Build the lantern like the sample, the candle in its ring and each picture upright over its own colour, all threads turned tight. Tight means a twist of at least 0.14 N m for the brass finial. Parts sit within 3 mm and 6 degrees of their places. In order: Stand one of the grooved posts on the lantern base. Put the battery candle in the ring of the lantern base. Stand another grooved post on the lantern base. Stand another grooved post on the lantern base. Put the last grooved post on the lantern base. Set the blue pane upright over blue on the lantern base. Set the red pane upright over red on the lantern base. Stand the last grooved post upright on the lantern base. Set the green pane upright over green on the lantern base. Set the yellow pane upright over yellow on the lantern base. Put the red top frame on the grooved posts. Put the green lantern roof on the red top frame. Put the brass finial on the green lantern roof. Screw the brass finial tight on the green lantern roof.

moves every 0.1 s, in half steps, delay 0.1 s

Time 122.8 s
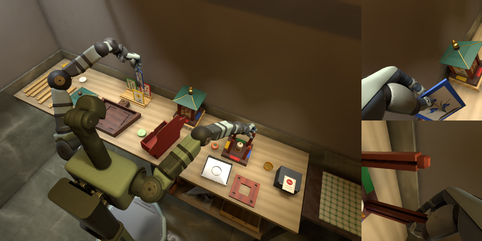C552 R615764427558577474543498590007t512525604i513552606m506537559r492534553e526694378 L447694486515598485425502434000t512467605i514454605m506464559r492466553e375660424

Rt500499500i500501500
hold
Ri500501500
Rt501499500i500501500
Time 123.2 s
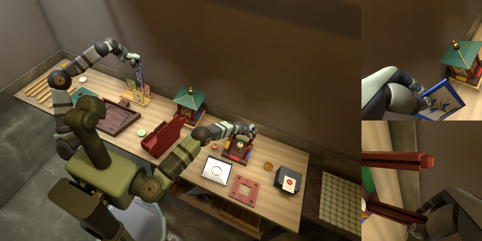C552 R615765427558577474543498590009t512524605i513553606m506537559r492534553e526695378 L447694487515598485425502434000t512467605i514454605m506464559r492466553e375660424

Rt501497500i500503500 Lt501497499
R497496497t501494500i500507500m500500501r500500501
Rt500493500i500508500m500500502r500500502
Rt500496500r500500502
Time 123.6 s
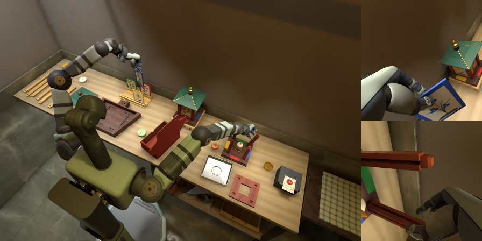C552 R615765427558577474543498590015t513520605i513558606m506537560r492534553e526695378 L447694486515598485425502434000t512467604i514454605m506464559r492466553e375660424

Rt500498500r500500502
Rm500500501
R497496499
R497486497
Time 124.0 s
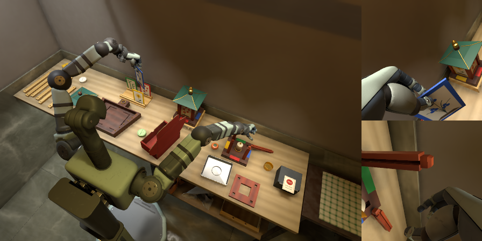C552 R615765427558577474543498590020t512517605i513562606m506537562r492534555e526695378 L447694487515598485425502434000t512467604i514454605m506464559r492466553e375660424

R497472497
R493454499
R485438500501502502500t500502500i500497500
R458434502505504507500t500506500i500494500
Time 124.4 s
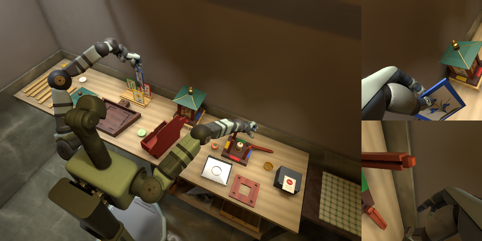C552 R614756427557578474544498590020t512517605i513562606m506537562r492534555e524688377 L447694486515598485425502434000t512467604i514454605m506464559r492466553e375660424

R429438507509504511500i500494500
R413440509510504513500t500503499i500496499
R409444509509506516500t500503499i500496499m500500499r500500499
R409446509509506516500t500499500i500498500m500500501r500499500
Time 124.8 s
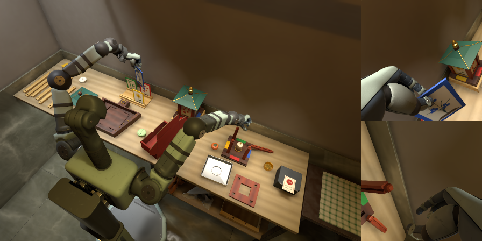C552 R596743429548585478548496588011t513522604i513555605m506537562r492534555e514672373 L447694486515598485425502434000t512467604i514454605m506464559r492466553e375660424

R409446511510506515500t500502500i500497500m500500499r500500499
R409446509510508515500r500500499
R409446509510506515500t500501500i500501500m499500501r500500501
R409446509510506515500r500500501
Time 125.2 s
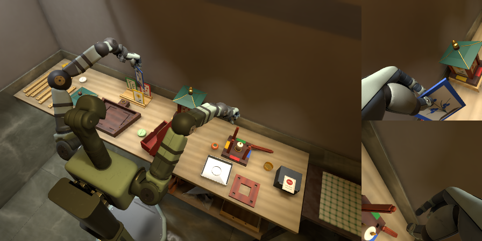C552 R578733432539590482552494585009t513524604i513553605m506537561r492534554e506662369 L447694487515598485425502434000t512467604i514454605m506464559r492466553e375660424

R409446509511506517500
R414450507509506516500
R421458506508506514500
R428472508508506514500
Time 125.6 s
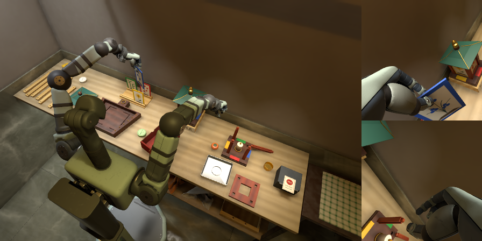C552 R558722434527595488556494582010t513523604i513555605m505537563r492534555e495653362 L447694486515598485425502434000t512467604i514454605m506464559r492466553e375660424

R438488506507504512500
R462508502505502507500e500498496
R489524500e510504504
R501520497
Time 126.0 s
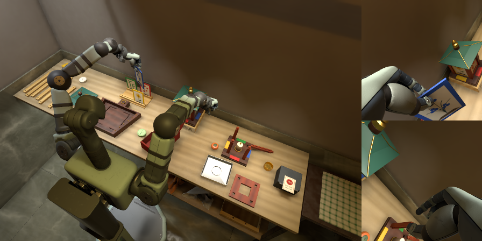C552 R547721436520598492559494580010t513523604i513555605m505537563r492534555e491650359 L447694487515598485425502434000t512467604i514454605m506464559r492466553e375660424

hold
hold
hold
hold
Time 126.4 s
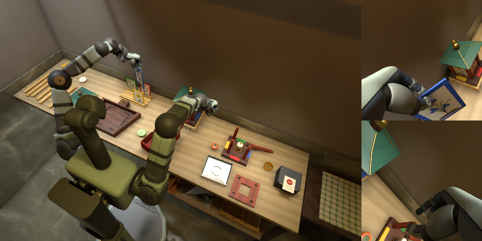C552 R547723436520598492559495580010t513523604i513555605m505537563r492534555e492651359 L447694487515598485425502434000t512467604i514454605m506464559r492466553e375660424

hold
R504500499
hold
R501500497
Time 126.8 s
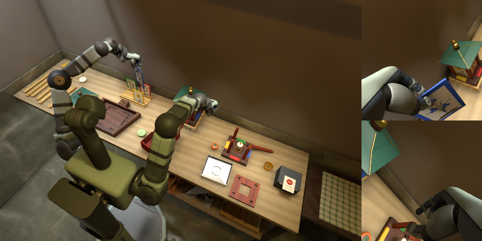C552 R547723436520598492559495580010t513523604i513555605m505537563r492534555e492651359 L447694487515598485425502434000t512467604i514454605m506464559r492466553e375660424

hold
hold
B500502501
B501508504
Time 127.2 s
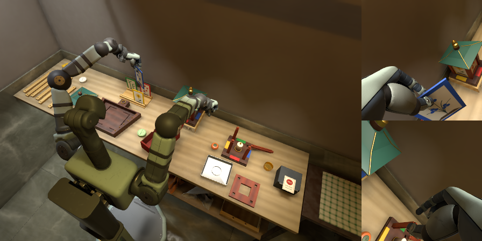C552 R547724436520598492559495580010t513523604i513555605m505537563r492534555e492651360 L447694487515598485425502434000t512467604i514454605m506464559r492466553e375660424

B503518510
B505527515
B506535520
B507543524
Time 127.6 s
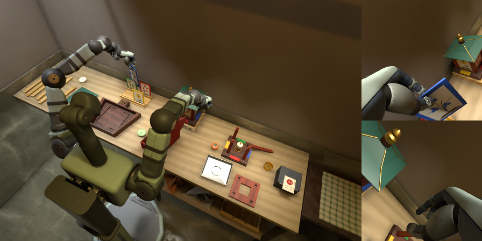C552 R538724445520598493556495582010t513523604i513555605m505537563r492534555e485651366 L435694492515598486427502432000t512467604i514454605m506464559r492466553e367660427

B507549527
B508554530
B508557532
B509560533
